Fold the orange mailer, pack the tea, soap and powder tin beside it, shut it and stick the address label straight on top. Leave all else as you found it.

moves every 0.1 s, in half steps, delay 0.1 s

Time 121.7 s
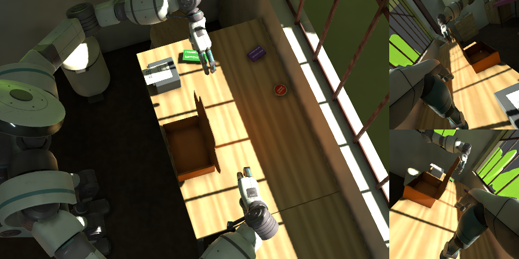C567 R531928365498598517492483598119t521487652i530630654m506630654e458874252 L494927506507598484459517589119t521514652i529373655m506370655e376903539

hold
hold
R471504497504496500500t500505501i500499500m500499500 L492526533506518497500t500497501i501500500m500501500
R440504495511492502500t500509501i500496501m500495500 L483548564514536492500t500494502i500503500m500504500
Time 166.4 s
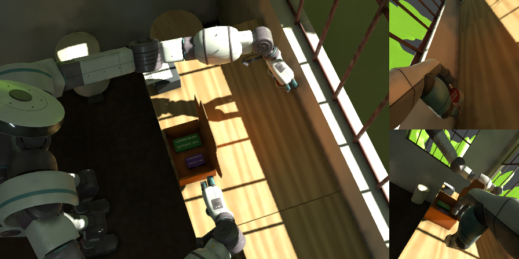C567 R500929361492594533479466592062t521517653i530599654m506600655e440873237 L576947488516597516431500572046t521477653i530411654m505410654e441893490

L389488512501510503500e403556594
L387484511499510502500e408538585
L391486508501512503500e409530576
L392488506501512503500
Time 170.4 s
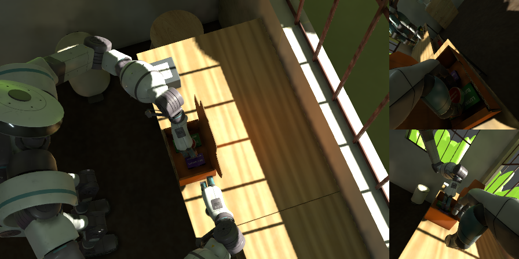C567 R499929361492594533479466592062t521517653i530599654m506600655e440873237 L478959425519597515471491595049t522479653i530410655m506410654e385929517

Lt500500499i500499500m500499500
Lt500502500i500497500m500497500
Lt500506500i500492500m500492500
Li500492500m500492500
L500500500t500503500i499495500m500495500
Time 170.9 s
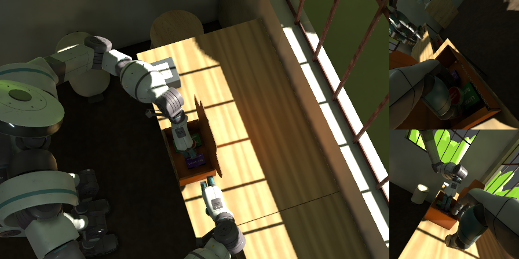C567 R499929361492594533479466592062t521517653i530599654m506600655e440873237 L478959425519597515471491595055t522481653i531406655m506406654e385929517

Lt500499500
hold
hold
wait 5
R508496502504514514500t500503500i500497500m500497500 L498472499
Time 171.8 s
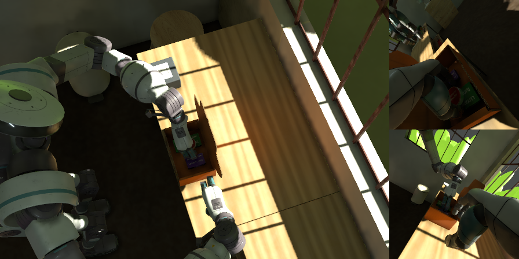C567 R500929361492594533479466592062t521517653i530599654m506600655e440873237 L478959425519597515471491595061t522483653i530401655m506401654e385929517

R515490506507528527500t500506500i500494500m500493500 L494440499
R519488507509534533500t500510500i500490500m500490500 L493414500
R517488507509536533500t500502500i500499500m500499500 L491408504
R517488507509536533500t501512498i500493499m500497499 L486424529
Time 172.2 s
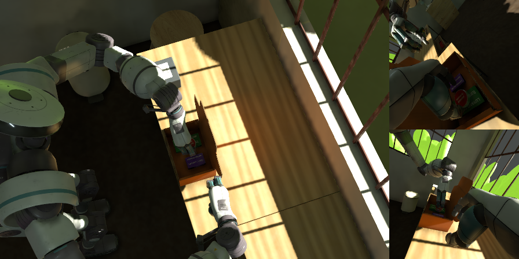C567 R502927363482590540504460592047t522524653i530591654m506592655e440874237 L477946425520597515471491595061t522483653i530401655m506401654e388926518

R515490506509536533500t499500500i500499500m500498500 L478450557
R515490506509534533500t500503500i500496500m500495500 L475476583
R517488507509534533500i500500501m500499500 L473488598
R517488507507536532500t501514498i500492499m500497499 L472494604499500502500
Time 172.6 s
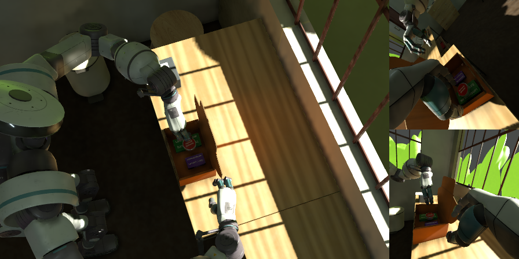C567 R505924365472581551537460584042t521527653i530589654m506589654e437873235 L472936438520597515471491595061t522483653i530401655m506401654e384918526

R515490506507536532500t500500501i501500500m500499500 L473492602t500498500i500502500m500502500
R515488506509534533500t500503500i500497500m500498500 L476488597494498503500i500501500m500501500
R515490506509534533500t499494501i500503501m500500501 L480484590486498504500t500494500i500504500m500502500
R515490506509536533500 L485480581471498506500t500498500i500502500m500502500
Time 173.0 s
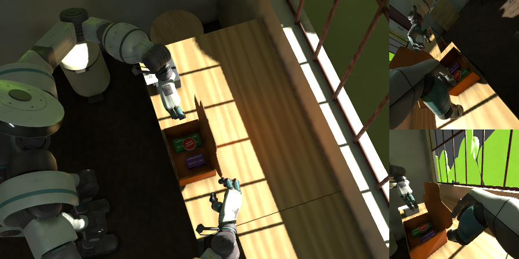C567 R509921367467570563566470569035t522531653i530586654m506588654e435871233 L466934459519598511470495595059t522481653i530402655m506402654e366909538

R512490507508534530500 L491478571459498506500t500496500i500503500
R509492505506524522500 L497482549466496506500t500501500i501500500
R505496503504516514500t500499500 L502490529478498506500i500499500
R506498501502510508500 L504496514485498503500i500499500
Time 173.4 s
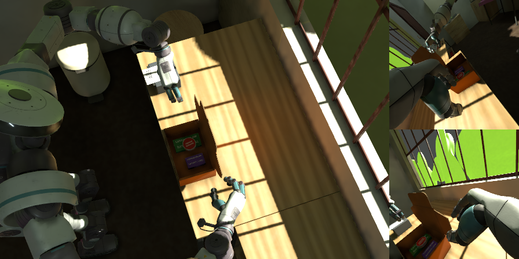C567 R511919368468561573584481552039t521529653i530587655m506588655e433869232 L464929471515598489469516594054t522479653i530405655m506404654e352903543

R504498500502510508500 L504494514487498502500
R503498502502510508500 L503494515487500502500
R502496504502508508500 L502492517486500504500
R502496504501508510500 L503494515486498504500t500501500i500499500m500499500
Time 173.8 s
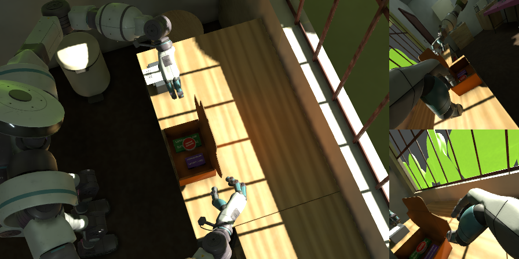C567 R512918369470557576588486545039t521528653i530587655m506588655e433867231 L465928474514597479468525591055t522480653i530404655m506404654e350903543

R503496502501510510500 L505496515488496505500t500503500i500497500m500497500
R504496500501512510500 L506496510488494505500
R504498500503512511500 L505496507490492506500
R504496500503512511500 L505496507490492506500
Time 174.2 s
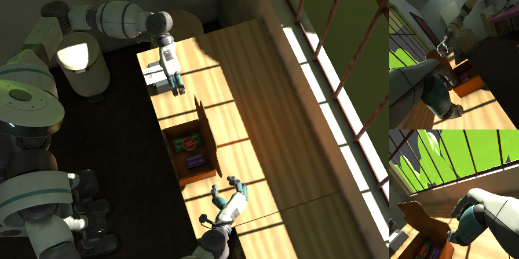C567 R513917370472554579592492538039t521528653i530587655m506588655e435860232 L466926476512595470464532587060t522482653i530401655m506401654e348904543

R503498502503510511500 L507496509490492506500t500501500
R505496503501510510500 L507498509490490506500
R503500502500508507500 L511498509488486509500e492496502
R502496501501506503500 L517496510481476517500
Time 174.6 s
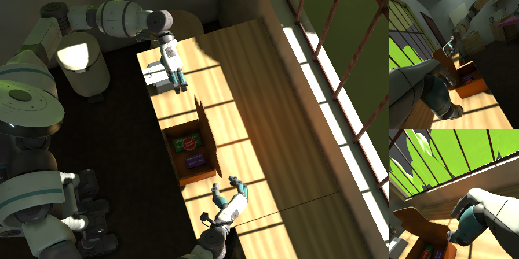C567 R514917370474550582595499531039t521528653i530587655m506588655e437854232 L467925477510593463456537582061t521483653i530401655m506401654e347905542

L522494510475466523500
L524496510474464524500
L527496509475464523500
L530498508475464523500
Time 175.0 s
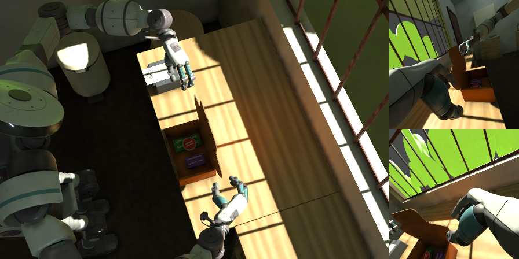C567 R514916370475550583596500529039t521528653i530587655m506588655e437852232 L472924479505586449433541562061t521483653i530401655m506401654e346905542

L530498508474462524500
L529498506474462524500
L529498506475462523500e487490506
L529498506475464523500e488486509
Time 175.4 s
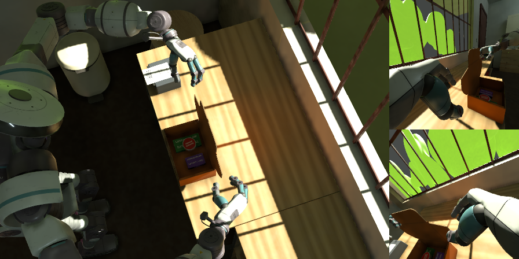C567 R514916370475550583596500529039t521528653i530587655m506588655e437852232 L478923480506576435413535533061t521483653i530401655m506401654e344905542

L528498507475464523500e489484507
L529498506475462523500e490480508
L527498504475462523500e491476511
L526500503475462523500e495474513
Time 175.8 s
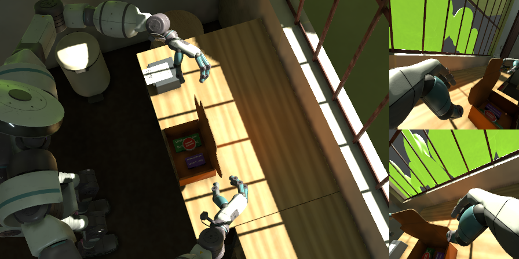C567 R514916370475550583596500529039t521528653i530587655m506588655e437852232 L485922481512564424403522503061t521483653i530401655m506401654e342902544

L527498504475462523500e497470512
L527496504474462524500e502468513
L521496503480470518500e503472511
L511500502489484510500
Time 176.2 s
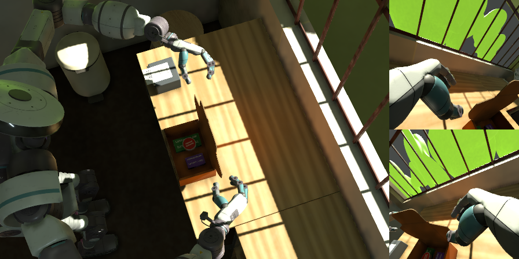C567 R514916370475550583596500529039t521528653i530587655m506588655e437852232 L491921482523551417403503474061t521483653i530401655m506401654e342896546

hold
R500500500 L500500500
hold
R497500517t500503500i500496500m500496500
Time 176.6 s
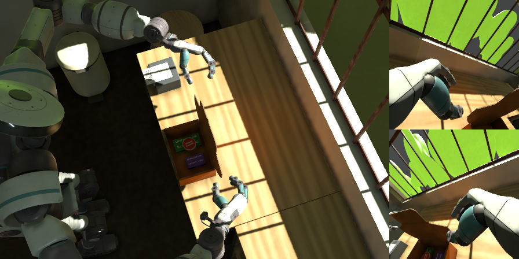C567 R514917370475550583596500529039t521528653i530587655m506588655e437852232 L492921482526550417405500470061t521483653i530401655m506401654e342894547

R486498552i500498500m500499500
R478498582t501513498i500492498m500496499
R476498593t500502500i500498500m500498500
R477500591500498500500t500503500i500496500m500495500e561484547
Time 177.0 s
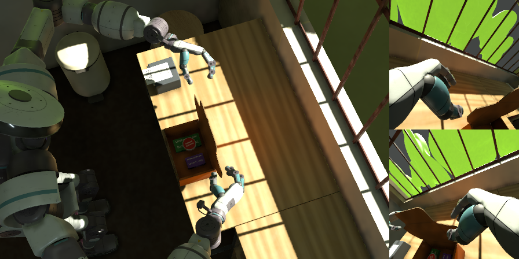C567 R511916382475550583596500529028t522535653i530582654m506585654e443849237 L492921482526550417405500470061t521483653i530401655m506401654e342894547

R477502584t500500501i500498501m500496500e554500546
R479506576t500503499i500497499m500498499e546518541
R479508571t501512497i500492498m500496499e539532537
R478510569t500501500i500498500m500498500e535538535 L510504494
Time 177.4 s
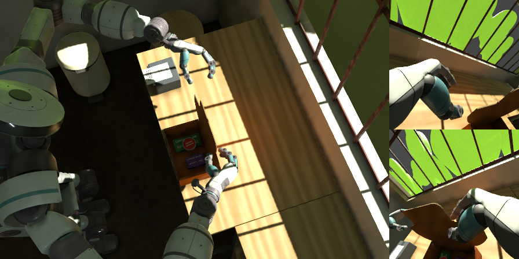C567 R506917399474550583595500530023t522537653i530579654m506581654e455849247 L492921482526550417404500470061t521483653i530401655m506401654e342894547

R480510565t499500501i500498501m500496501e533540535 L530508488
R484510551t499498502i500499501m500496501 L545510478
R493504528t500502501i500496500m500496500 L547508467
R499502506t500504500i500495500m500495500 L536508458
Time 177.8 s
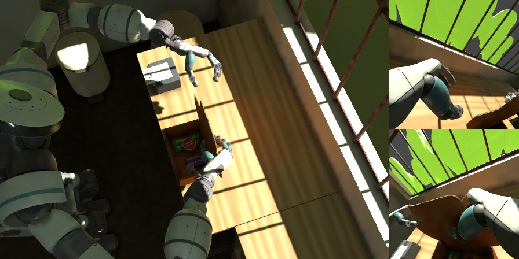C567 R502919412474550582595500530017t521539653i530576655m506577655e462856254 L498922479525550417404500471061t521483653i530401655m506401654e348899545

Rt500505500i500496500m500495500 L526506452
Rt500505500i500496500m500495500 L519506448
Rt500504500i500495500m500495500 L518506450
Rt500505500i500495500m500495500 L514508460e522514490
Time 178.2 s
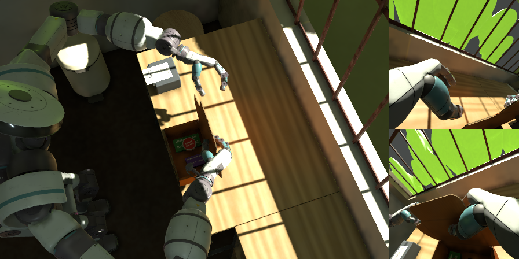C567 R502919412474550583595500530006t522545653i530571655m506571655e463857255 L504924468525550417404500471061t521483653i530401655m506401654e356904542

R500500500t500505500i500495500m500495500 L509504480
Rt500501500i500499500m500498500
Rt501511496i500492497m500497498
R500504500t502523490i499485493m500493495
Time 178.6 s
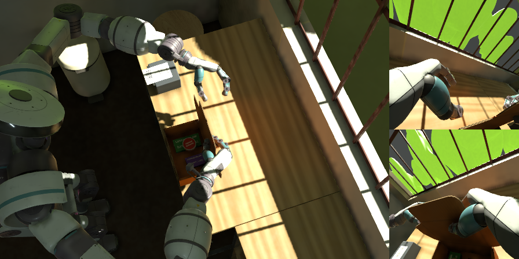C567 R502919412474550583595500530001t522547654i530567655m506567655e463857255 L506924465526550417404500470061t521483653i530401655m506401654e360906541

R502508501t504532485i499480490m500490494
R504514500t503530486
R506520501t503530487i500480491
R505522499i501479491
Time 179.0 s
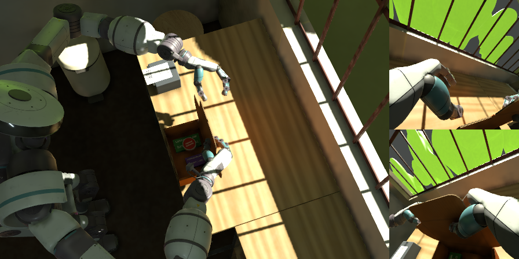C567 R502919412474550583595499530000t522550652i528567654m505566654e463858255 L505924465526550417404500470061t521483653i530401655m506401654e359906541

R503522499
L503502499
hold
hold
hold
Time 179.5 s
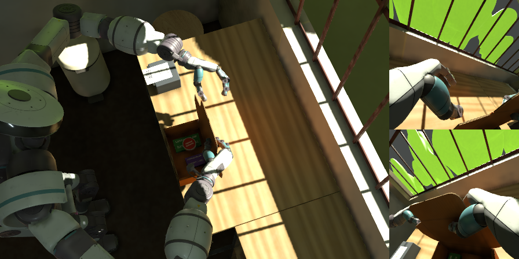C567 R502920412474549583595499530000t524550652i525567654m505566654e463859255 L505924464526550417404500470061t521483653i530401655m506401654e359906541

hold
L506502501
hold
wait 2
L479502500
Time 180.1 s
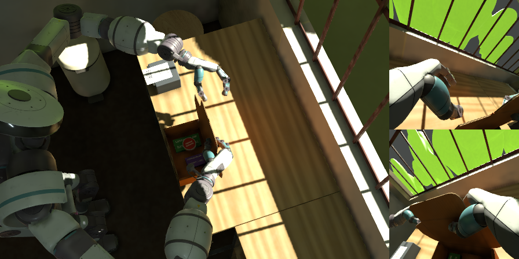C567 R502920412474549583595499530000t524550652i525567654m505566654e463859255 L506924465526550417404500470061t521483653i530401655m506401654e360906540

L457502498
L448500493
L453498486500500500500t500499500
L459500476i500501500m500501500
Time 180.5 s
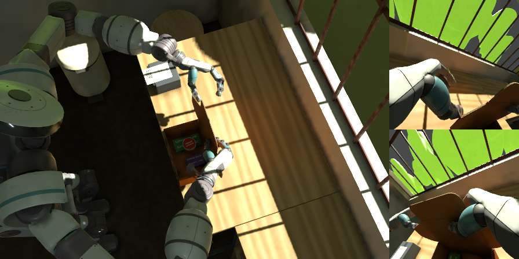C567 R502920412474549583595499530000t524550652i525567654m505566653e463859255 L498924464526550417405500470061t521482653i530401655m506401654e353904543

L465500465500500500500
L472502456
L479502453t500504501
L490500469t500506501
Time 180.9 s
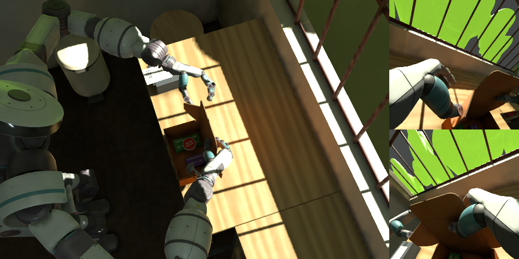C567 R502920412474549583595499530000t524550652i525567654m505566653e463859255 L490924457526550418405500470056t521478653i530402655m506402654e348904543

L498502487
Lt501504500
Lt501504500
Lt501501500i500501500m500501500
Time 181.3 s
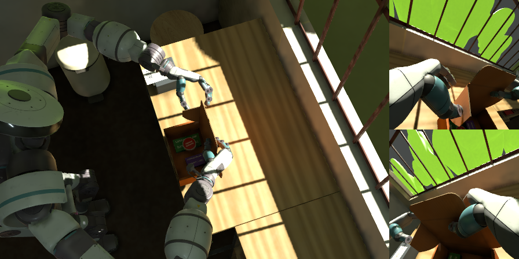C567 R502920412474549583595499530000t524550652i525567654m505566653e463859255 L488924453526550417404500470060t521482653i530402655m506402654e348906542

L504500489t501496500i500504500m500504500
L503502474t501494500i500506500m500506500
L503502467t501491500i500508500m500508500
L504502465500498500500t501490500i500505500m500505500e513524486
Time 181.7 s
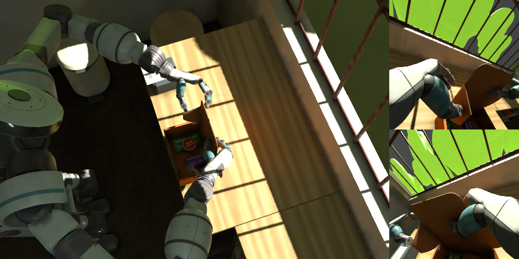C567 R502920412474549583595499530000t524550652i525567654m505566653e463859255 L488924450526550417404500471053t520480653i530406655m506406654e349907541

L507502469t501496500i500505500m500505500
L512500472t501496500i500504500m500504500
L514502476t501499500i500502500m500501500
L516502477t502492498i500505499m500502499
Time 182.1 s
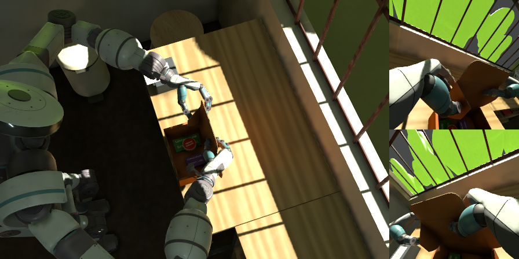C567 R502920412474549583595499530000t524550652i525567654m505566653e463859255 L489924444526550417405500470040t520473653i530413655m506413654e352912538

L515502479t501494499i500503499
L515502483i500503499
L513502486m500501500
L512502488i500501500m500501500
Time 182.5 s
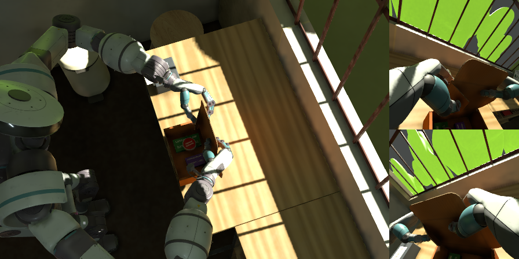C567 R503920412474549583595499530000t524550652i525567654m505566654e463859255 L492924440526550417405500470033t520468652i530416654m506414654e355916535

L512502491t501498500
L512502491i500501500m500501500
L509504493t501497500i500501500m500502500
L507504495i500502500
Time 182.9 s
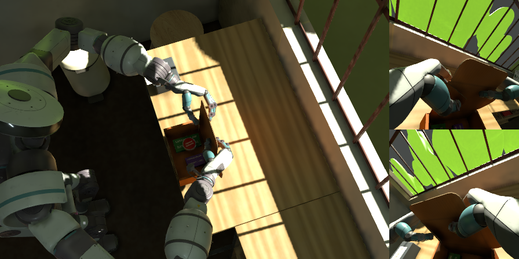C567 R503920412474549583595499530000t524550652i525567654m505566654e463859255 L493924438526550417405500470031t520467652i530417654m506415654e358918534

Lt501496499i500502500m500502500
L505502499t501495499i500503500m500502500
Lt501494499i500503500m500502500
L505504499t501494499i500504499m500502500
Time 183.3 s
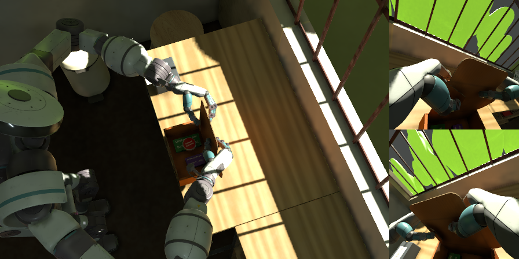C567 R503920412474549583595499530000t524550652i525567654m505566654e463859255 L494924437526550417405500470026t521465652i530420654m506417654e359919533

Lt501493499i500504499m500503500
Lt501493499i500504500m500503500
L505502499t501493499i500504500m500503500
Lt501492498i500504499m500503499
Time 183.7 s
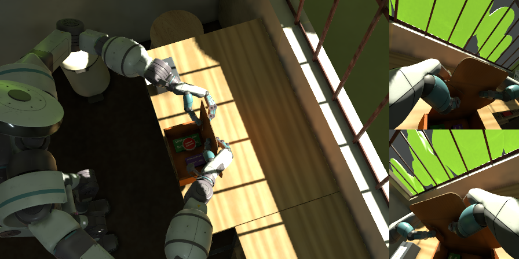C567 R503920412474549583595499530000t524550652i525567654m505566654e463859255 L494924437526550417405500470017t522460652i530424653m506420654e359920533

R500516500 L504506500t501491498i500505499m500504499
R500510500 L504512500t501490498i500504499
R498506499 L504516500t501490497i500504499m500503499
R498502499 L504520500t500490497i500504499m500503500
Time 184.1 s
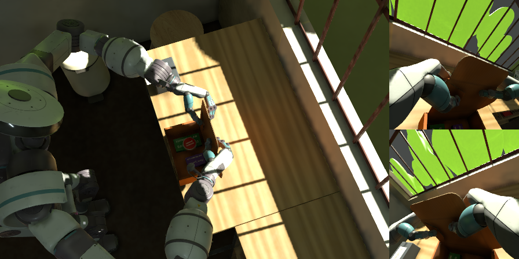C567 R503920412474550583595499530000t524550652i525567654m505566654e463858255 L494925437526550417405500470008t523456651i530429652m506424653e359920532

R498502499 Lt499490497i500505499m500503500
R497502501 L503512499t498490497i500506498m500503500
Lt498488497i500508498m500503500
Lt499487496m500503499
Lt499485495i499509497m500503499
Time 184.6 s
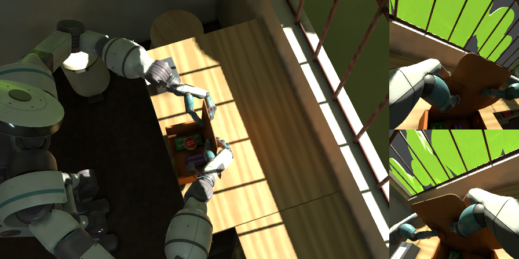C567 R503920412475550583595499530000t523550652i525567654m505567654e463858255 L495927437526550417405501470005t524454651i530430653m506428653e359921532

L501512498t499484495i499511496m500504499
L501516498t499483494
L503518499t499482494i500512496
Lt498481493i500513495m500504498
R499502502499500502500
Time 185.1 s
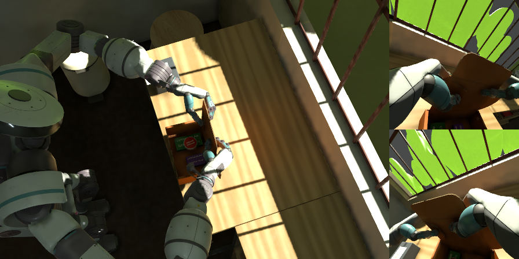C567 R503920412475550583595499530000t523550652i525567654m505567654e463858255 L495927437527549417405501470004t525454651i530430653m506429653e358921532

Rt503529487m501490495 Lt498479492i499514494m500504498
R502502501500500500500
Lt498478491i499515494m501505498
hold
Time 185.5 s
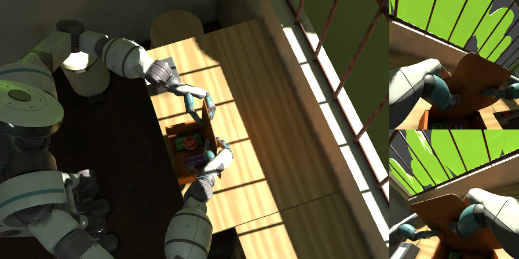C567 R503920412475550583596499529000t523550652i525567654m505567654e463858255 L495927437527549417405501470004t525454651i530430653m506429653e358921532

Lt498477491i500516494
Lt498476490i500517493m500506497
Rt502515495i503488496m501495498
Rt500501500i500499500m500499500
R497500501499498502500t500499500i499500500m500501500
Ri499500500
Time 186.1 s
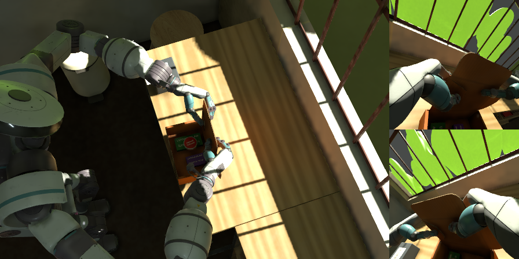C567 R503920412475550583596499529000t523549653i525569655m505567654e463858255 L495927437527549417405501470003t525454651i531430653m506429652e358921532

Rt500499499i500500499m500500499
Ri500500499m500500499
Rt500495500i500504499m500505499
Rt499491501i501508499m500509500
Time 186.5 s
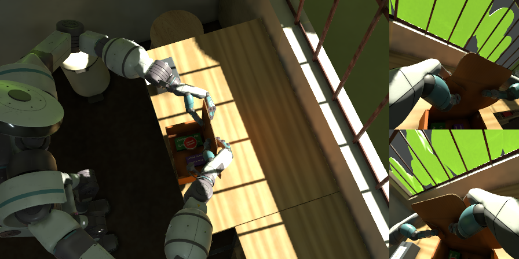C567 R502919412474550583595499530002t523548652i524571655m505570654e463857255 L495927437527549417405501470003t525453651i531430653m506429653e358921532

Rt499488501i503512499m500513500 Lt496476490
Rt499490501i504510500m501510501
Ri504505500m501504500
Ri503500501
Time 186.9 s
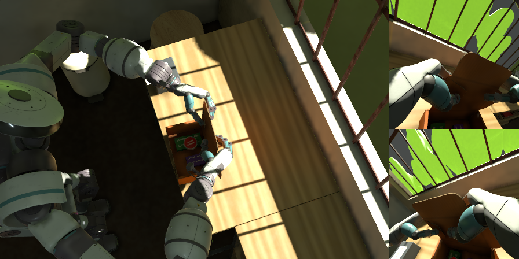C567 R502919412474550583595500530026t522536653i528583654m505582654e463857255 L495927437527549417405501470003t525453651i531430653m506429653e358921532

hold
hold
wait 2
R505498496t500497500i500503500m500503501
R507496488t500493500i500506500m500507501
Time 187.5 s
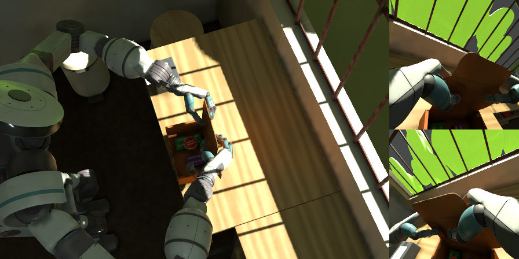C567 R502919412474550583595500530027t522535653i530582655m505582654e463857255 L495927437527549417405501470003t525453651i531430653m506429653e358921532

R509494473t500490500i500509500m500510500
R516490454t500489500i500511500m500511500
R521486440t500491500i500509500m500509500
R523484437 Lt495477491i498518492
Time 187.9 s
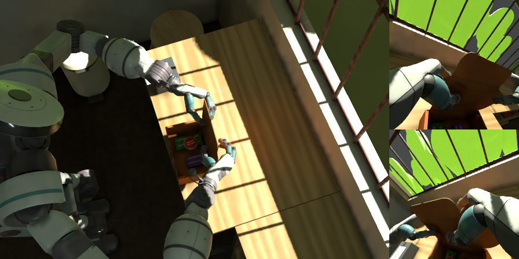C567 R505917405474550583595500530049t521524653i530593655m505593655e460854251 L495927437527549417405501470003t525453651i531430653m506429653e359921532

R522486439t500501500i500499500m500498500
R522488439t500499500i500501500m501500500
R522494439t500495500i500504500m500504500
R523498437t500491500i500509500m500509500
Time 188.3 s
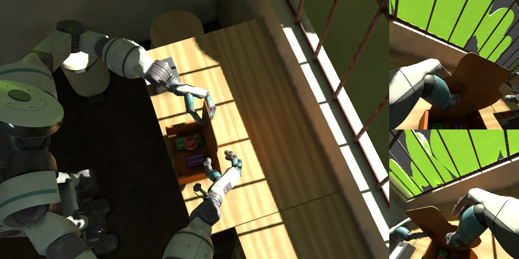C567 R509914391474550583595499530053t521521653i530595655m506595655e452848244 L495927437527549417405501470003t525453651i530430653m506429653e358921532

R522500439t500489500i500510500m500511500
R523500444t500490500i500510500m500510500
R523498458503496495500t500500499i500499500m500499500
R519498476506490485500t500500499i500499500m500499500
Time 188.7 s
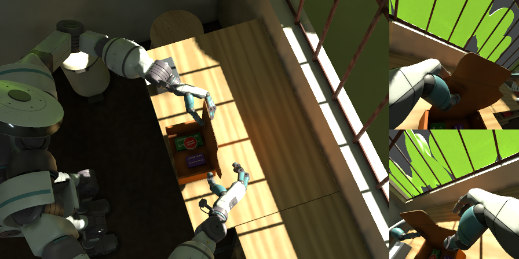C567 R513913379474550583595499530077t521509654i530607655m506607655e446843239 L495927437527549417405501470003t525453651i530430653m506429653e358921532

R513500489510486476500t500497500i500502500m500502500
R513498494513484470500t500492501i500508500m500508500e492548493
R511498497515482467500t500489501i500511500m500511500
R513494501517478463500t500489500i500511500m500511500
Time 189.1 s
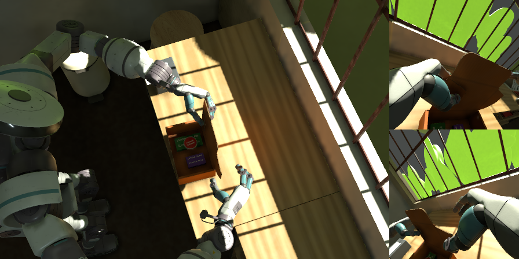C567 R516912376474549584589479539084t521506654i530610655m506610655e443851237 L495927437527549417405501470003t525453651i530430653m506429653e359921532

R512498500516476461500t500489500i500511500m500511500
R512496503519476460500t500489499m500511499 Lt494477491m500506498
R511498504519476460500t500491499i500506500m500510500
R513498505519476460500t500494499i500506500m500507500
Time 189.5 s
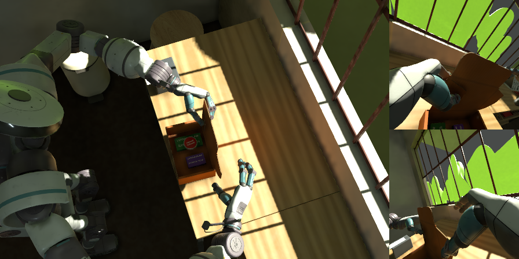C567 R518911376474546585571450549112t521491653i530623655m506624655e445859239 L495927437527549417405501470003t525453651i530430653m506429653e359921532

R514496508519476460500i500505499
R514496508517474459500
R515496506517474459500
R515496506517476459500e542516543
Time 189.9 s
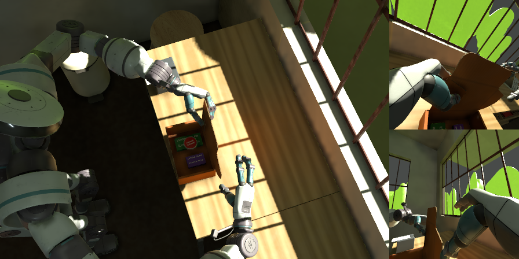C567 R520909377472543586542425551119t521487652i530628654m506629655e452866245 L495927437527549417405501470003t524453652i530430653m506429653e359921532

R514494508518476462500
R514494508516474461500
R512496507516474461500
R510496506512482472500
